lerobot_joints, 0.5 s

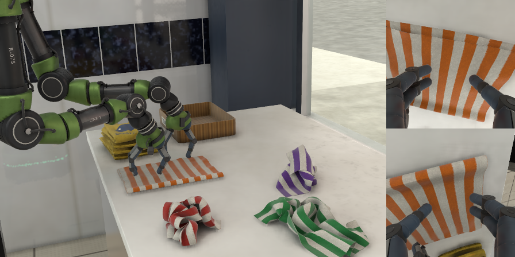R joints -25 -8 101 -10 -61 -141, 419 -41 48, -12 21 -97, -98 11 15, 61, tips 0 -39 146, 12 38 147, -12 38 147. L joints -19 10 81 -9 -59 -152, 547 55 47, -12 -12 -98, 99 7 -13, 60, tips 0 39 146, 12 -39 146, -12 -38 147. Torso joints 751. Base. Camera 147 -1485 644, 27 91 -30, 95 -30 -5
{"right_j1.pos": -25.4, "right_j2.pos": -8.5, "right_j3.pos": 101.4, "right_j4.pos": -9.7, "right_j5.pos": -61.0, "right_j6.pos": -140.9, "right_grip.pos": 48, "right_thumb_x.pos": 0.0, "right_thumb_y.pos": -39.4, "right_thumb_z.pos": 145.6, "right_index_x.pos": 11.5, "right_index_y.pos": 38.4, "right_index_z.pos": 146.8, "right_middle_x.pos": -11.5, "right_middle_y.pos": 38.1, "right_middle_z.pos": 146.7, "left_j1.pos": -18.8, "left_j2.pos": 10.2, "left_j3.pos": 80.5, "left_j4.pos": -8.8, "left_j5.pos": -58.6, "left_j6.pos": -151.8, "left_grip.pos": 48, "left_thumb_x.pos": 0.0, "left_thumb_y.pos": 39.1, "left_thumb_z.pos": 145.8, "left_index_x.pos": 11.5, "left_index_y.pos": -38.7, "left_index_z.pos": 146.4, "left_middle_x.pos": -11.5, "left_middle_y.pos": -38.0, "left_middle_z.pos": 146.5, "t1.pos": 750.8, "forward.pos": 0.0, "left.pos": 0.0, "turn_left.pos": 0.0}

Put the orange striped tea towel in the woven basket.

{"right_j1.pos": -22.8, "right_j2.pos": 0.1, "right_j3.pos": 88.7, "right_j4.pos": -14.4, "right_j5.pos": -52.0, "right_j6.pos": -151.0, "right_grip.pos": 48, "right_thumb_x.pos": 0.0, "right_thumb_y.pos": -39.1, "right_thumb_z.pos": 145.5, "right_index_x.pos": 11.5, "right_index_y.pos": 38.1, "right_index_z.pos": 146.8, "right_middle_x.pos": -11.5, "right_middle_y.pos": 37.9, "right_middle_z.pos": 147.0, "left_j1.pos": -18.5, "left_j2.pos": -1.3, "left_j3.pos": 90.4, "left_j4.pos": -11.2, "left_j5.pos": -52.0, "left_j6.pos": -156.0, "left_grip.pos": 48, "left_thumb_x.pos": 0.0, "left_thumb_y.pos": 38.8, "left_thumb_z.pos": 145.8, "left_index_x.pos": 11.5, "left_index_y.pos": -39.2, "left_index_z.pos": 146.4, "left_middle_x.pos": -11.5, "left_middle_y.pos": -37.5, "left_middle_z.pos": 146.6, "t1.pos": 750.8, "forward.pos": 0.0, "left.pos": 0.0, "turn_left.pos": 0.0}
